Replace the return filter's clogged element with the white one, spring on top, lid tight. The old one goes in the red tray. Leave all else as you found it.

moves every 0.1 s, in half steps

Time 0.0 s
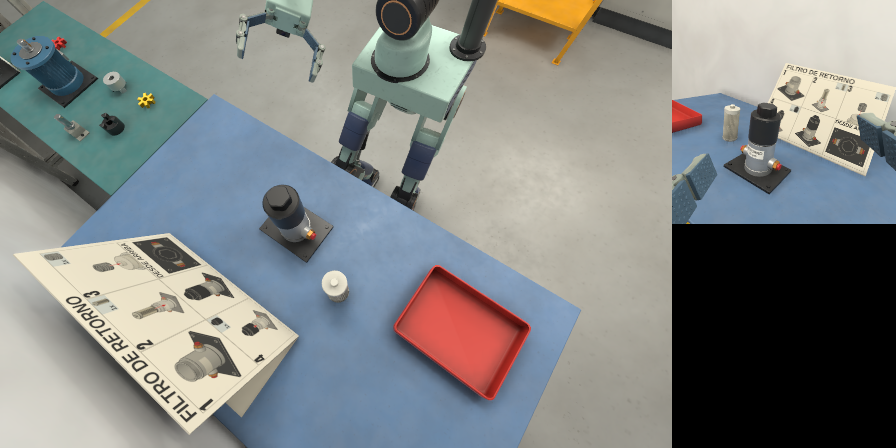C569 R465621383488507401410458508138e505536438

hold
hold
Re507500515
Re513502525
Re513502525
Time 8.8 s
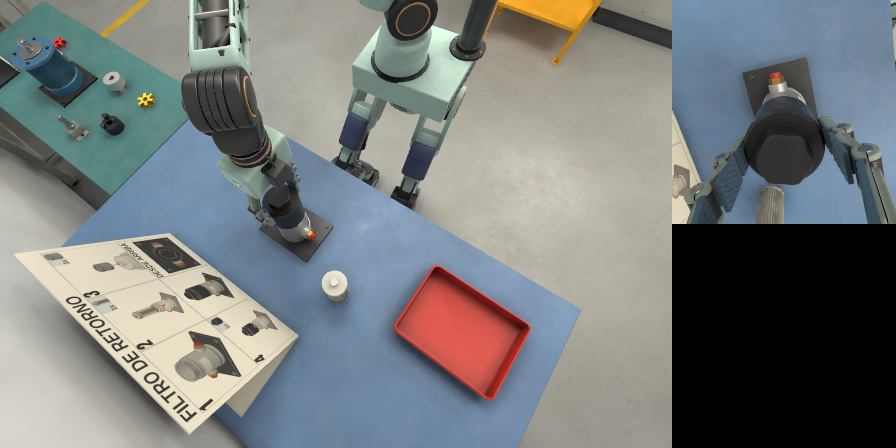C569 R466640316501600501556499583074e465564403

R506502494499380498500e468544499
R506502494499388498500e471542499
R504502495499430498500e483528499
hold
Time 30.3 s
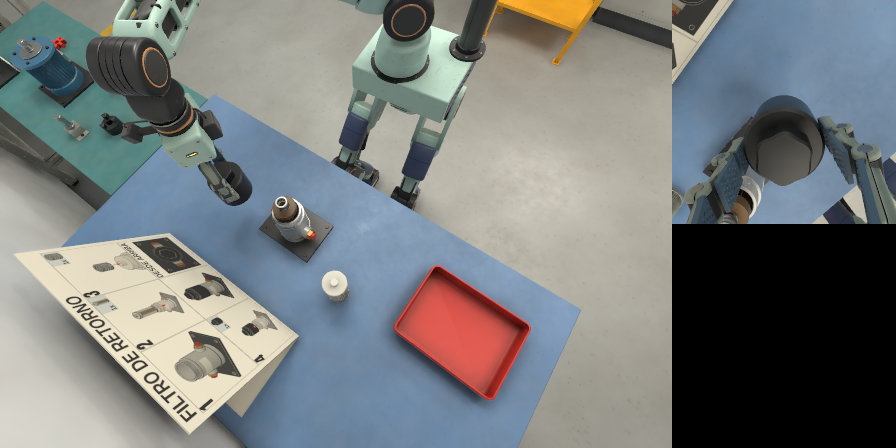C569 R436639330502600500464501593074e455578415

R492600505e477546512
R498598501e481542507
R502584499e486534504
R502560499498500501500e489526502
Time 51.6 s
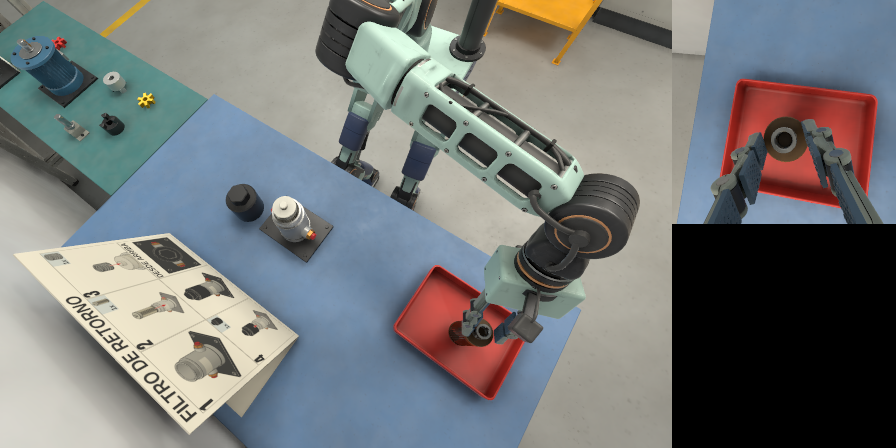C569 R556644255491593465403500525042e505577346

hold
hold
R500500500500500500476
hold
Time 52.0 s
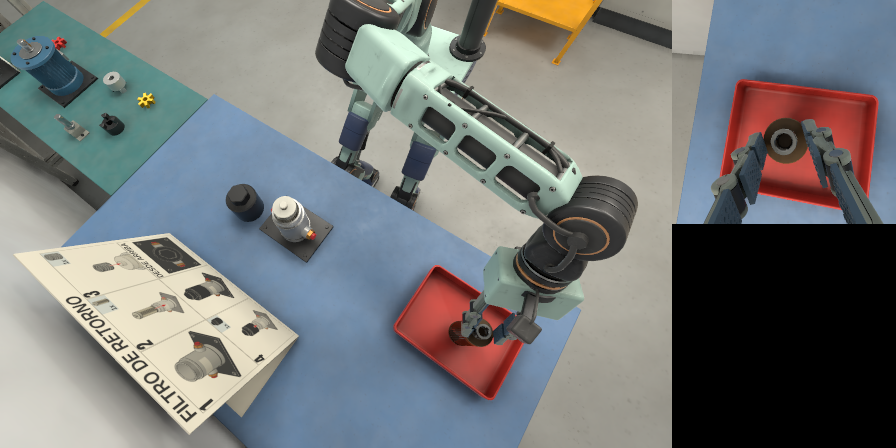C569 R556645255491593465403500525038e505577346

hold
hold
hold
hold
R500500500500500500493
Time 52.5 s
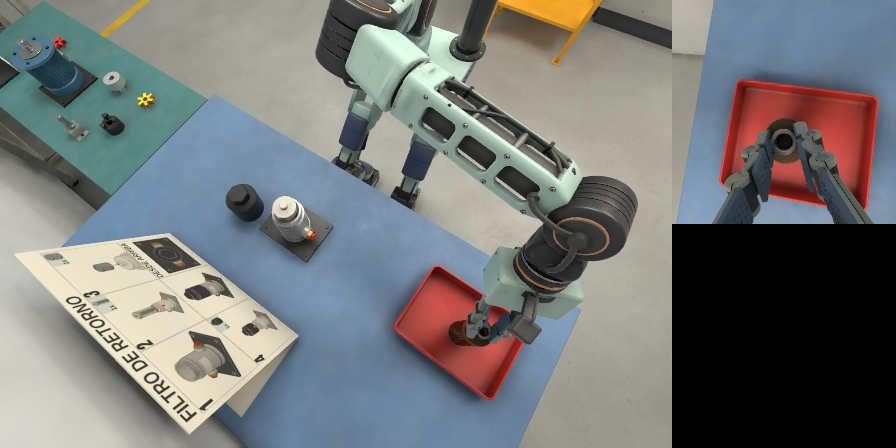C569 R556645255491593465403500525024e505577346

R500500500500500500504
hold
hold
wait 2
R500484500
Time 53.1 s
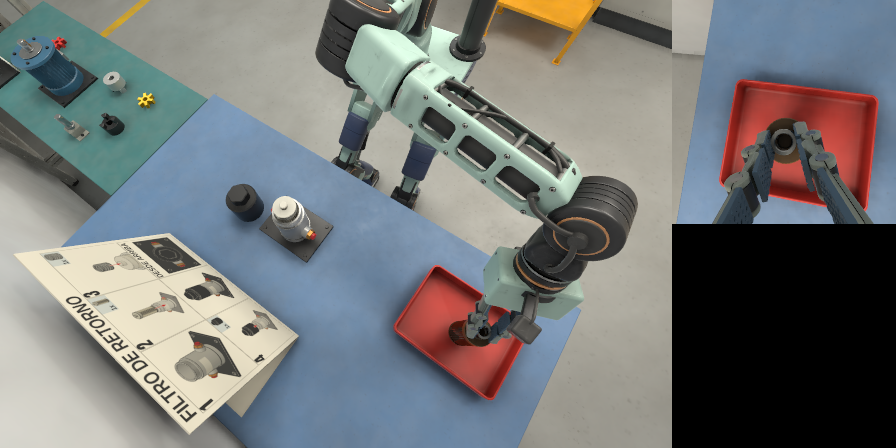C569 R556645255491593465403500525024e505577346

R500466500
R498440504
R490426506500502500500e505474516
R462434526500510500500e482470528
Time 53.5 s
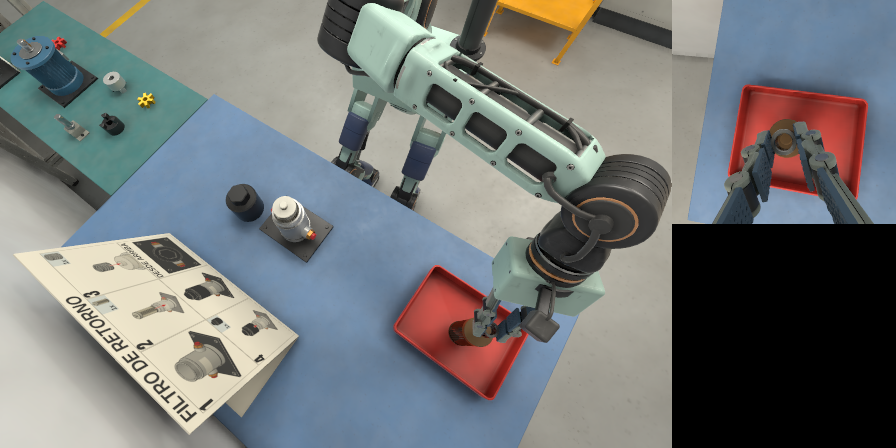C569 R555633256491593465403501526024e506573348

R435456543500516500500e457464544
R416478558500518500500e441464556
R410494564501520502500e438470563
R408502565503522501500e442474565
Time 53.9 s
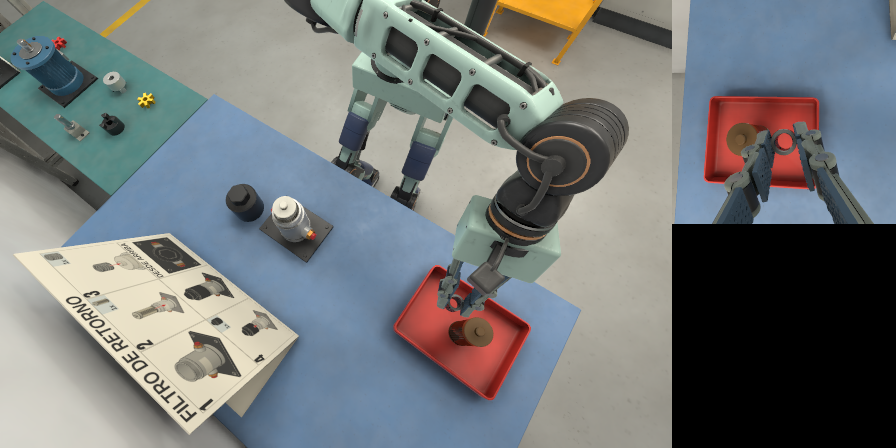C569 R541627265487593466407501536024e494565360

R407502563503522501500e447476566
R406500564502522499500e449478570
R406500564502522499500e453480572
R408502565503522501500e459482571
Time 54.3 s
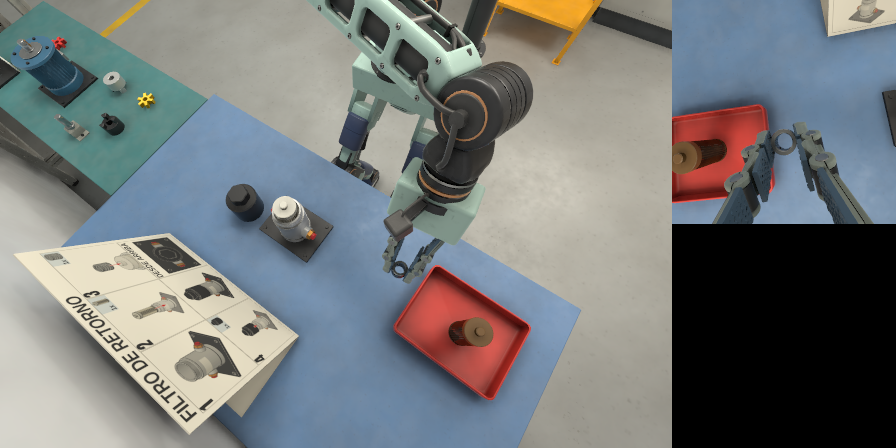C569 R519627281482593468415501553024e483560376

R408502565503520501500e465484572
R407500563503522501500e469488574
R407500563502522499500e472492572
R407500563502522499500e473492574
